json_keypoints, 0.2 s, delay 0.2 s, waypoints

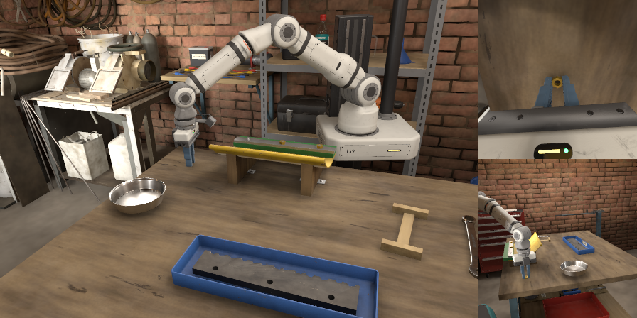R 340 -604 15, 0 0 -100, 99 -14 0, 16. Base. Camera 1416 -352 529, -90 -7 -43, -6 100 -4
{"arm": {"points": [340.4, -604.3, 134.9, 322.1, -601.3, 14.9, 358.2, -606.3, 14.8]}, "base": [0.0, 0.0, 0.000]}

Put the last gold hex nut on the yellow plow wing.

{"arm": {"points": [340.3, -604.1, 171.8, 326.1, -601.8, 51.8, 354.2, -605.7, 51.7]}, "base": [0.1, 0.0, 0.000]}
